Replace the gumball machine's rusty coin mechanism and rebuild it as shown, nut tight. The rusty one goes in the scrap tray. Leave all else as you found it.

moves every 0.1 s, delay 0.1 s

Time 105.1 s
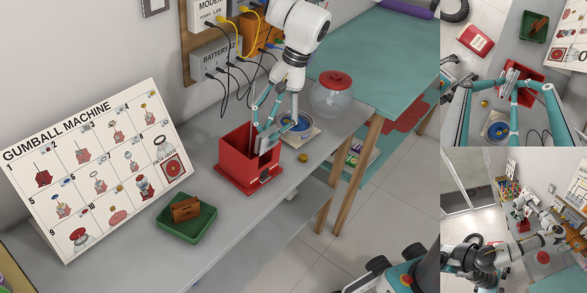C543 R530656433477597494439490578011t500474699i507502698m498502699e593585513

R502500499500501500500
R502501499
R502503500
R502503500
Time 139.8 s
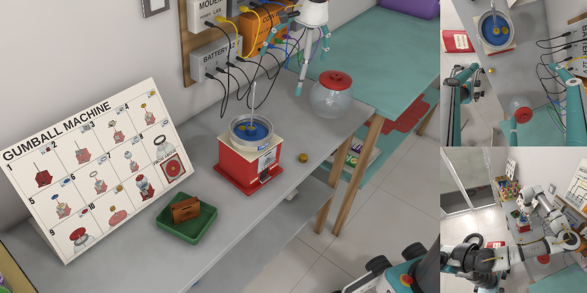C543 R551629467493598517506483598175t500405700i583548699m417548699e607574525

R526512527497522501500
R527512527497521501500
R527513527497521500500
R527513527497522500500
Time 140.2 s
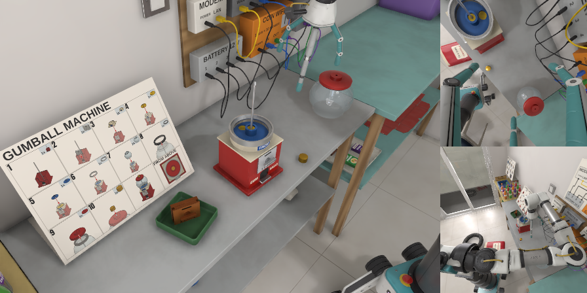C543 R561634479497599515536487592175t500405700i583548699m417548699e622582534

R527513527497522501500
R527512527497522501500e541521514
R527513527497521501500e541523511
R527513527498522501500e542524510
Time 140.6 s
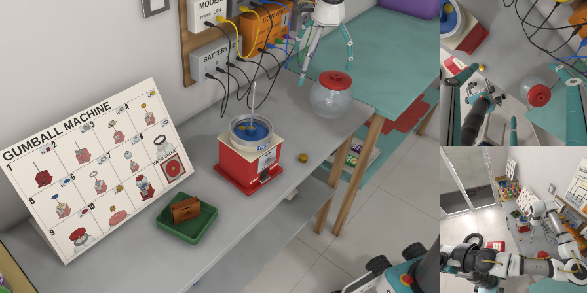C543 R570639488499599512558491581175t500405700i583548699m417548699e633587539

R527513527498522501500e543518508
R527513527497522501500e548509508
R527513527497521501500e551503507
R527513527497521501500e551496505
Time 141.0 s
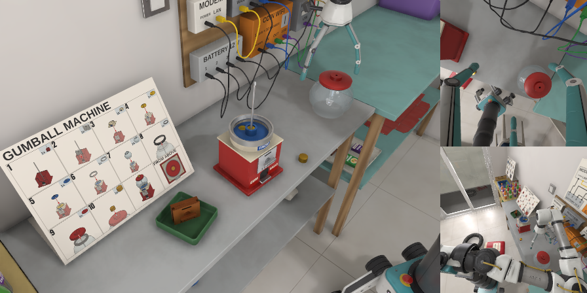C543 R579644498500600508578495562175t500405700i583548699m417548699e648593542

R527513527497522501500e551490503
R527513527497522501500e549489500
R526512527498522501500
R526513526498521501500
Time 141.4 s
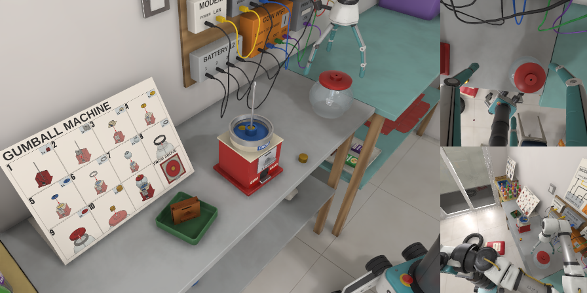C543 R588650508501600504592498539175t500405700i583548699m417548699e667591544

R524515524498520501500
R517519517498514501500
R509521508
R503516502e507505498
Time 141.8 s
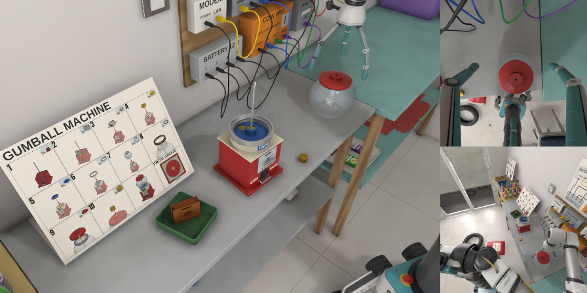C543 R597657517500600500599500514175t500405700i583548699m417548699e682591542

Re500506499
hold
hold
hold
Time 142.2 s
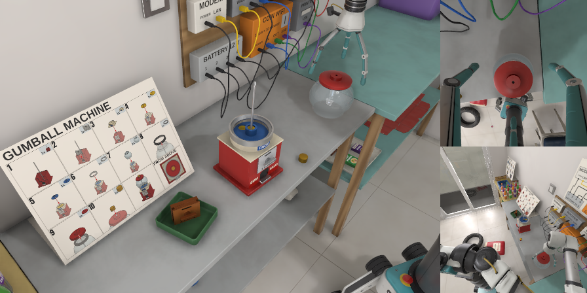C543 R597660517500600500599500514175t500405700i583548699m417548699e683593542

hold
hold
R499499499
R498499499
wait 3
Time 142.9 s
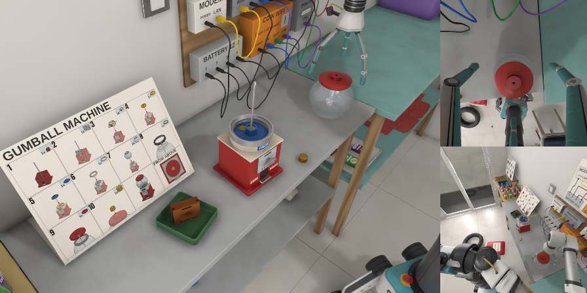C543 R597660517500600500599500514175t500405700i583548699m417548699e682593542

R500511498t500503500i497498500m502499500
R500524499t500508502i490494503m510494503
R500538499t500501500i498499500m502499500e499505499
R500545499t500499499e499505500
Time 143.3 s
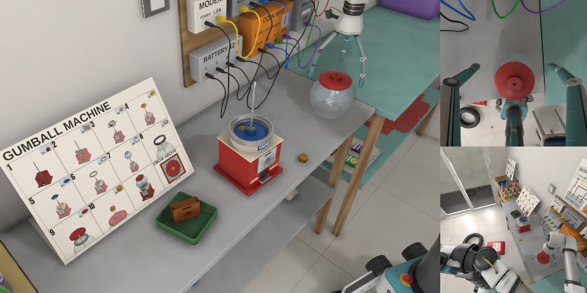C543 R597665517500600500599500514165t500410701i576544701m423544701e682593542

R500545499e498507500
R501539499t500502499i499499499m501499499e497505500
R501531499t500505500i496498500m504498500e497505500
R501523499t500506500i496497500m504498500
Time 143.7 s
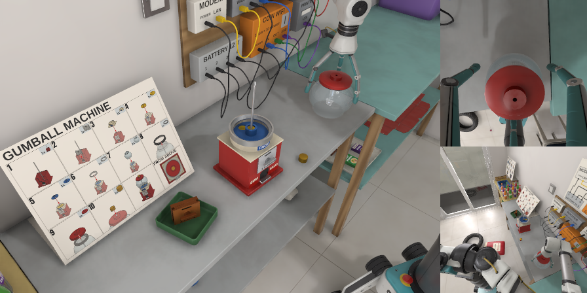C543 R597680517500600500599500514170t500409699i579546700m421546700e681594542

R500514499t500505501i495497501m505497501
Rt500515503i481489504m519489504
Rt500500501i499500500m501500500
Rt500496499i504503499
